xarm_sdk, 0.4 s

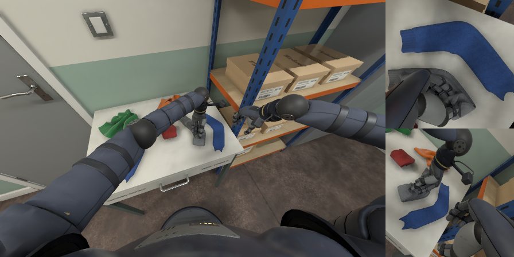R 459 -250 964, 0 0 -100, 91 42 0, 44, tips 15 17 124, 21 76 125, 4 76 125, -13 77 122, -27 79 109. L 524 -84 837, -68 16 -72, -70 16 70, 17, tips 15 -33 124, 21 -64 126, 4 -65 125, -13 -66 122, -29 -69 110. Base. Head -5 52. Camera 125 -6 1407, 61 -5 -79, -9 -100 0
right.set_servo_cartesian([458.6, -250.2, 963.7, 179.9, 0.0, 114.7])
right.set_gripper_position(389)
right.move_thumb(15.3, 17.1, 124.0)
right.move_index(20.9, 75.9, 124.9)
right.move_middle(4.1, 76.2, 125.4)
right.move_ring(-12.6, 76.7, 121.7)
right.move_little(-27.2, 78.5, 109.3)
left.set_servo_cartesian([524.1, -83.9, 837.3, 135.8, 0.3, -103.1])
left.set_gripper_position(147)
left.move_thumb(15.2, -33.2, 123.8)
left.move_index(20.9, -64.2, 126.0)
left.move_middle(4.0, -65.4, 125.1)
left.move_ring(-13.2, -66.4, 122.3)
left.move_little(-29.5, -68.6, 110.3)
base.move(0.0, 0.0, 0.0)
head.move(-5.0, 52.0)

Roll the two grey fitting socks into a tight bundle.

right.set_servo_cartesian([458.5, -250.4, 963.2, 179.9, 0.0, 114.7])
right.set_gripper_position(390)
right.move_thumb(15.2, 17.2, 124.0)
right.move_index(20.9, 75.8, 124.9)
right.move_middle(4.3, 76.7, 124.6)
right.move_ring(-12.6, 77.3, 121.7)
right.move_little(-27.1, 78.3, 109.7)
left.set_servo_cartesian([538.5, -87.5, 853.8, 140.6, 0.2, -103.1])
left.set_gripper_position(355)
left.move_thumb(15.1, -18.8, 124.4)
left.move_index(21.0, -74.2, 125.3)
left.move_middle(4.1, -75.1, 124.8)
left.move_ring(-12.1, -75.1, 121.3)
left.move_little(-28.0, -76.4, 109.0)
head.move(-4.9, 52.0)
